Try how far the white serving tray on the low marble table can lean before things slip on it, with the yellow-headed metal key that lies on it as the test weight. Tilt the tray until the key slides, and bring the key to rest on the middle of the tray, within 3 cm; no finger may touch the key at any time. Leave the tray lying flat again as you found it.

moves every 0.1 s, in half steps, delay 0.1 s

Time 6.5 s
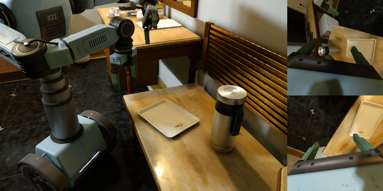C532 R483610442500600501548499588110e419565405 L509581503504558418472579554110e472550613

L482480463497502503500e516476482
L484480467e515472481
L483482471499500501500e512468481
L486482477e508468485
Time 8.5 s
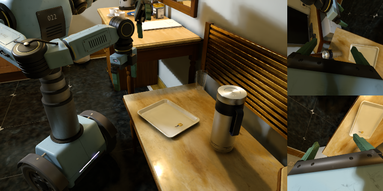C532 R483610442500600501548499588110e419565405 L503569490507558419469578554110e475528605

L529546486511494499460e524510470
L543566479514492499460e533516457
L551578476516488501460e538524448
L552582474516488501463e537522444
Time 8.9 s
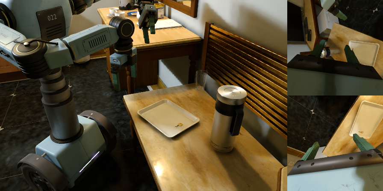C532 R483610442500600501548499588110e419565405 L510581487511565425466573559057e480530599

L552582474517488499500e533514436
L552582474518488500500e532520435
L552582474518488500500e529522432
L554582476518486498500e524518428
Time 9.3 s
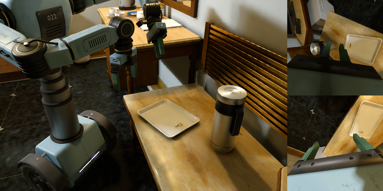C532 R483610442500600501548499588110e419565405 L523602480517576437459563565027e490536581

L554580476518486498500e521520422
L552580474517488499500e518528420
L552580474518488500500e514534416
L554580476518488500500e508540416
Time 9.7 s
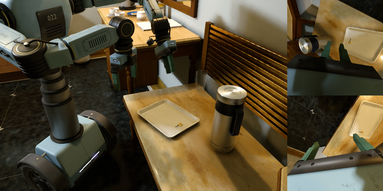C532 R483610442500600501548499588110e419565405 L533618476521583448453555569027e493540568

L552578474517488499500
L547570478515488498500
L540560482513490498500
L533548484510494498500
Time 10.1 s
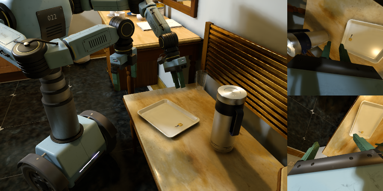C532 R483610442500600501548499588110e419565405 L545636470525589462447546571027e494554546

L526538489
L515518492501498499500
hold
L501498499
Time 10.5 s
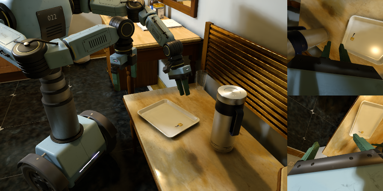C532 R483610442500600501548499588110e419565405 L548641469526590465446544572027e492560541

hold
hold
R500506500e500508500 L500506500e500502497
R500518500e500518500 L500518500e500514497
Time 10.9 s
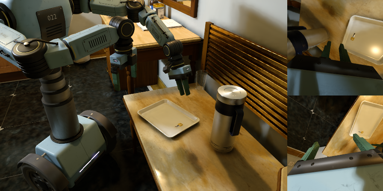C532 R483610442500600501548499588110e419565405 L549641469526590465446544572027e492559541

R500530500e500530500 L500530500e500530500
R500540500e500538500 L500540500e500540500
R500550500e500544500 L501550501e500546497
R500552500e500548500 L500552500e498548496
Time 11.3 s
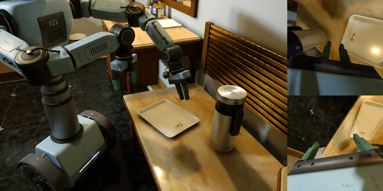C532 R483618442500600501548499588110e419572405 L548649469526590465446544572027e492565540

R500548500e500546500 L500546500e499546499
R500538500e500540500 L500538500e500540500
R500536500e500538500 L501536501e500538500
R500536500e500536500 L500536500e500538500
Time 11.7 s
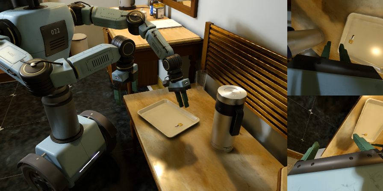C532 R483629442500600501548499588110e419584405 L549660469526590465446544572027e492577540

R500532500e500534500 L500532500e500534500
R500532500e500532500 L500532500e500532500
R500534500e500532500 L500534500e500532500
R500534500e501532499 L500534500e500534500
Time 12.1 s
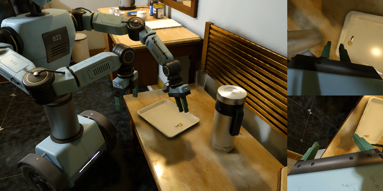C532 R483636442500600501548499588110e419591405 L549667469527590465446544572027e492585540

R500536500e500536500 L500536500e500538500
R500532500e500534500 L500532500e500534500
R500530500e500532500 L500532500e500530500
R500532500e500534500 L500532500e500532500
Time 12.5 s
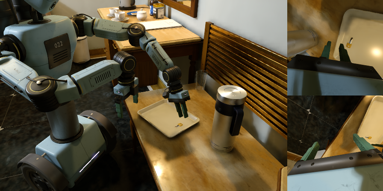C532 R483643442500600501548499588110e419597405 L549674469527590465446544572027e492591540

R500536500e500536500 L500534500e500534500
R500534500e500534500 L500534500e500534500
R500528500e501530499 L500528500e501530501
R500516500e501524499 L500518500e503520503
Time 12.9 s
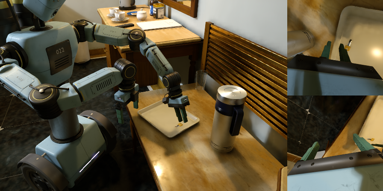C532 R483650442500600501548499588110e419604405 L549681469526590465446544572027e492598540

R500506500 Le501508501
hold
hold
hold
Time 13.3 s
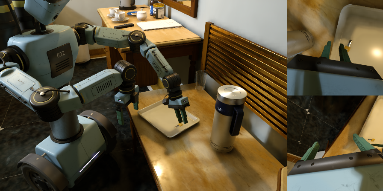C532 R483651442500600501548499588110e419607405 L549682469527590465446544572027e492600540

hold
L506512500
L511526499
L512532495
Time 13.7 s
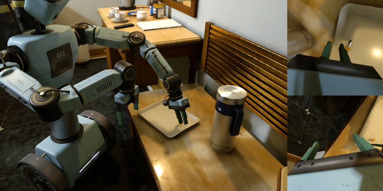C532 R483651442500600501548499588110e419607405 L549684469526590465446544572027e492602540

L511530491
L508524491500498500500
L504518493
L503508497
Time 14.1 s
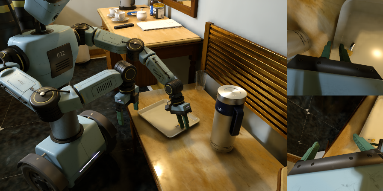C532 R483651442500600501548499588110e419607405 L552690467526590465445544571027e490609535

hold
hold
hold
L495500506506500503493
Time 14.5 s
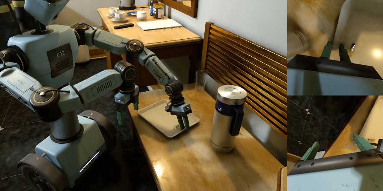C532 R483651442500600501548499588110e419607405 L552691467527590465445544571027e489610534

L489500515509500505500
L485500519510500509500
L483502525513500509500
L483502525513500509500
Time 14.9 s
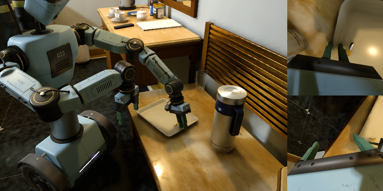C532 R483651442500600501548499588110e419607405 L549691470522593471443536574021e489609534

L482502527515500511500
L480504525515500511500
L480504525512500511500
L480504528512500511500
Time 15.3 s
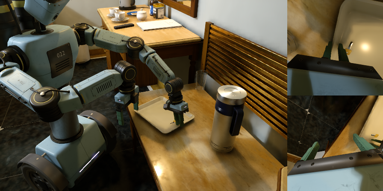C532 R483651442500600501548499588110e419607405 L545691475515597481441524577021e490607535

L482502527515502511500
L480504525515502511500
L480504525513500509500
L480502528513500509500
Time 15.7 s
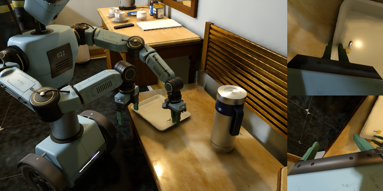C532 R483651442500600501548499588110e419607405 L541691481507599490440512579021e490606535

L480504528515500511500
L480504525515500511500e497496495
L481504524513500509500e498494493
L483504522510500509500
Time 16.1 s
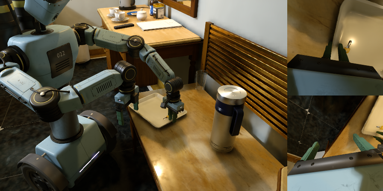C532 R483652442500600501548499588110e419607405 L537692486500600501439499580021e490606535

L487502518509500508500
hold
hold
hold
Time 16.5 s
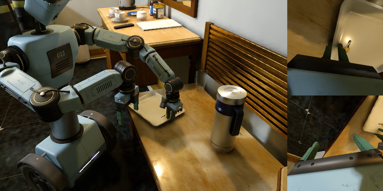C532 R483651442500600501548499588110e419607405 L534692489496600506440493579020e490605535

L500500500500500500480
hold
hold
hold
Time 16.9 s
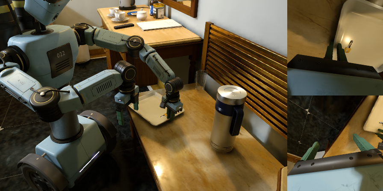C532 R483651442500600501548499588110e419607405 L534692490495600506440492579013e490605535

hold
hold
hold
hold
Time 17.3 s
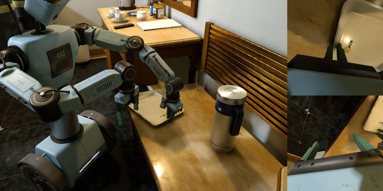C532 R483651442500600501548499588110e419607405 L534692490494600507440491579013e490606534

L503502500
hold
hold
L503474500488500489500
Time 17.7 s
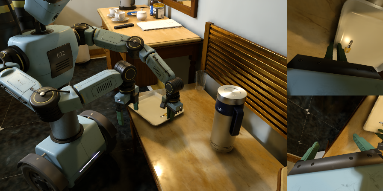C532 R483651442500600501548499588110e419607405 L534692490494600507440491579013e490606534

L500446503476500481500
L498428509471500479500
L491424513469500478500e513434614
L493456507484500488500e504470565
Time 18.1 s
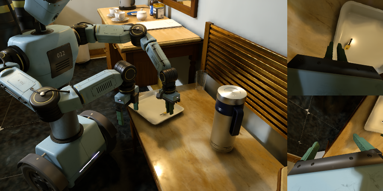C532 R483652442500600501548499588110e419607405 L533678491510599488440516578010e495591555

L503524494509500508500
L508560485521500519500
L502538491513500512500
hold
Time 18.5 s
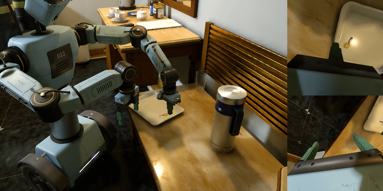C532 R484652442500600501548499588110e419607405 L534685490503600495439506579000e494596549

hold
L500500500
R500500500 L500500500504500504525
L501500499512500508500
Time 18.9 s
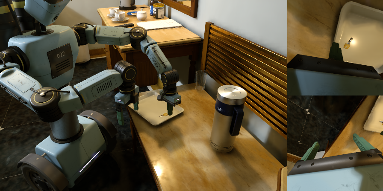C532 R483651442500600501548499588110e419607405 L534684490502600497439503579005e494598546

L503502497516502512500
L503504497518502513500
L500510497515500511500
L497520500
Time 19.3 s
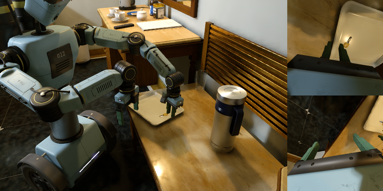C532 R483651442500600501548499588110e419607405 L535685490494599508440490579025e492602537

L497526503501500501500
L499526504
L499522501
L499518501
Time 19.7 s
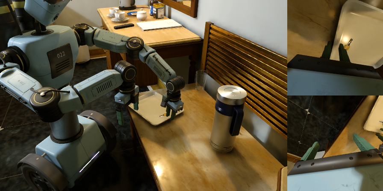C532 R483651442500600501548499588110e419607405 L534691490492599510440487579025e489607533

L500510500
hold
hold
hold
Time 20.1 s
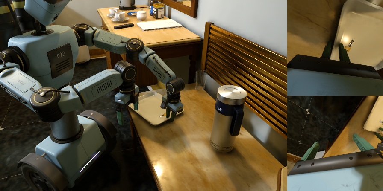C532 R483651442500600501548499588110e419607405 L534692490492599510440488579025e489608532

hold
hold
hold
hold
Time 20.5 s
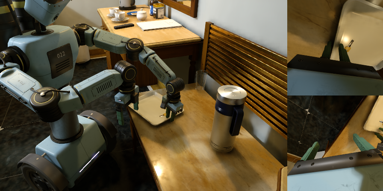C532 R483651442500600501548499588110e419607405 L534692490492599510440488579025e489608532

L499500501500500500475
hold
L500500500
hold
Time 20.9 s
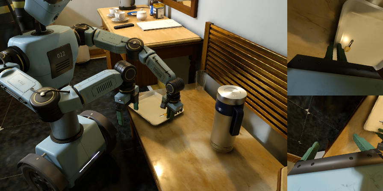C532 R483651442500600501548499588110e419607405 L534692491492599510440487579013e489608533

hold
hold
L501488499494500495500
L501474501487500491500
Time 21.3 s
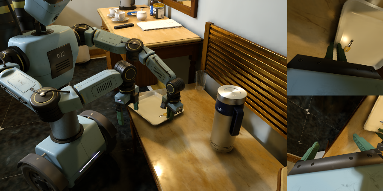C532 R483652442500600501548499588110e419607405 L534691490493599510440487579012e490607534

L502458504481500485500
L499448504478500483500e523434582
Re500500500 L496436510473500482500e516428593
L493438510475502483500
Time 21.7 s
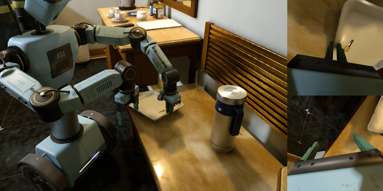C532 R483651442500600501548499588110e419607405 L533680492504600495439506579012e494593551

L499490501494502497500
L507548490515500513500
L509574487522500517500
L507564490518500513500
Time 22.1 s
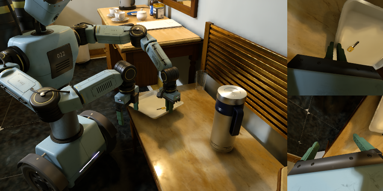C532 R483652442500600501548499588110e419607405 L533685491498600503440496580012e493599543

L503538494510500507500
hold
hold
hold
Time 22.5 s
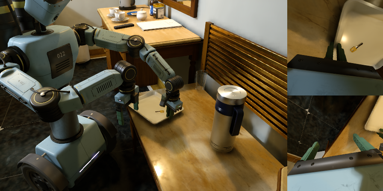C532 R483651442500600501548499588110e419607405 L533690491493599509440489579012e491605536

hold
hold
L504500498
hold
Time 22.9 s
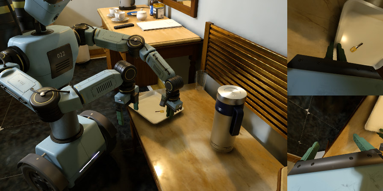C532 R483651442500600501548499588110e419607405 L534690491494599508440489579012e491605536

L504502498
hold
hold
hold
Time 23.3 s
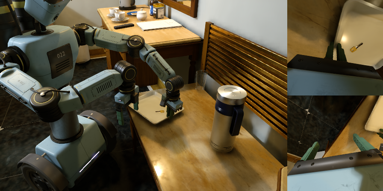C532 R483651442500600501548499588110e419607405 L534690491493599509440489579012e491605536

L501470501485500489500
L500440506475500480500e529424593
Re501500501 L496426510471500479500e519418605
L491436510473502482500e508436593
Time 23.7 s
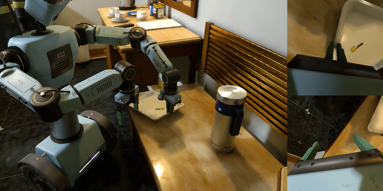C532 R483651442500600501548499588110e419607405 L534681492503600498439503579012e494597545

L497488503493502496500
L507550490515500513500
L508578485524500519500
R500500500 L505566488519500515500
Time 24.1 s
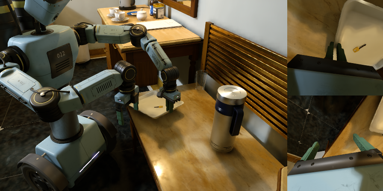C532 R484652442500600501548499588110e419608405 L534685491498600502440497580011e493599543

L503538494509500508500
L501516496501500501500
hold
hold
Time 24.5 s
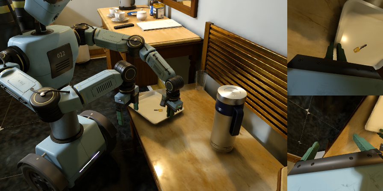C532 R483651442500600501548499588110e419607405 L534690491494599508440490579011e491605536

L501472501487500491500
L499442507476500481500e527424596
Re499500499 L495426512471500479500e520416609
R500500500 L491430513472500480500e508432602
